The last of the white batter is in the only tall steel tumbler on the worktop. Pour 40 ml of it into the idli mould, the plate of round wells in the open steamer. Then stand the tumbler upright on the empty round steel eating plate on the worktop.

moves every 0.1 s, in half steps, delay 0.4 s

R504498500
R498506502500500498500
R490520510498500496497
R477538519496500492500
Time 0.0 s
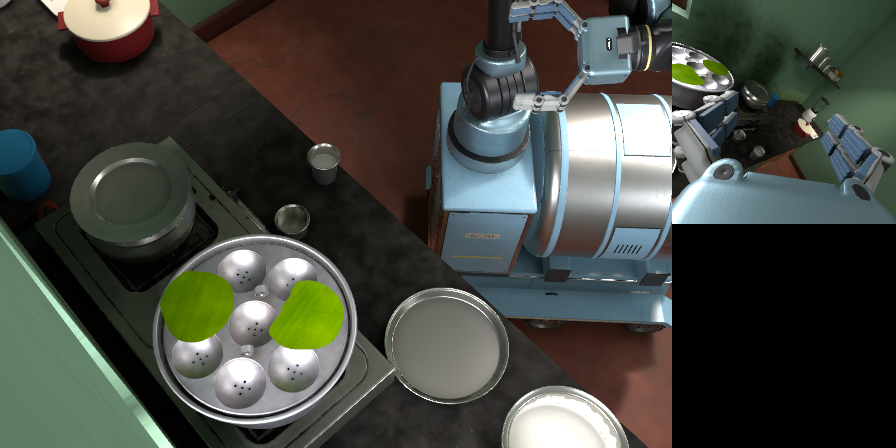C559 R556700435401513506500459591120

R467552525494500488500
R457566533491500484500
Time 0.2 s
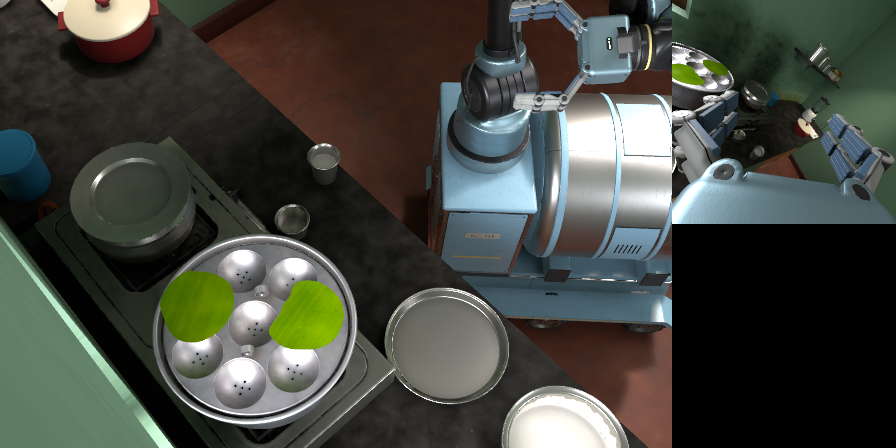C559 R556701435401514506500459591120

R453576540491500480497
R449582542491500478500
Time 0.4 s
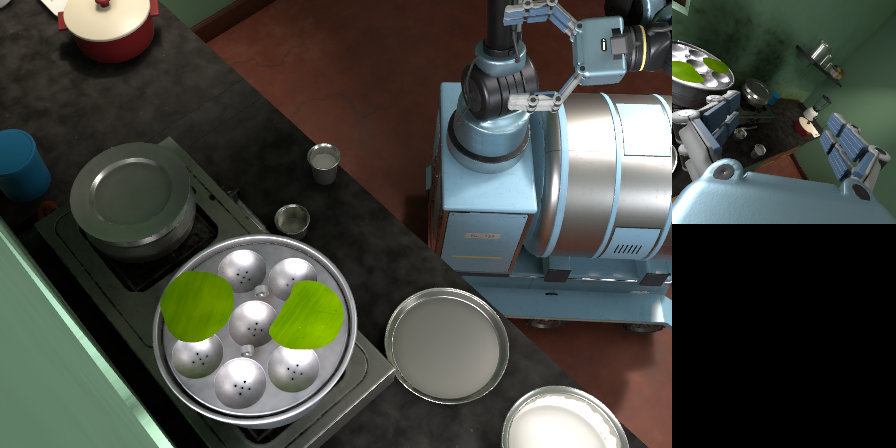C559 R554704437401516506499460592117

R447584542491502478500
R447584542491502478500
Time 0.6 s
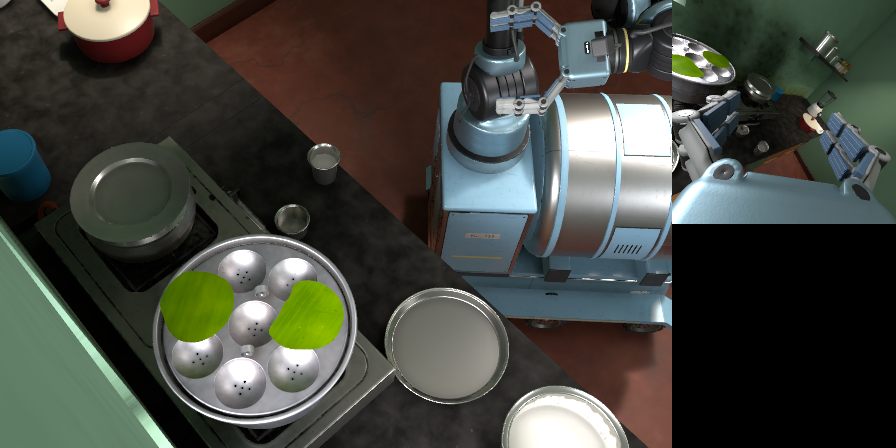C559 R549711440402521505497463593117

R449584542489500478497
R449582542489500478500
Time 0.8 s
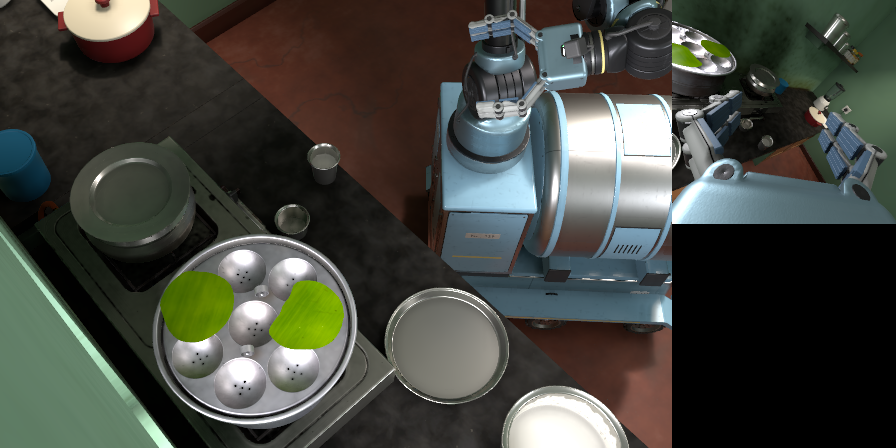C559 R543720445404528505494466594114

R447582542489500478500
R447582542491500480500
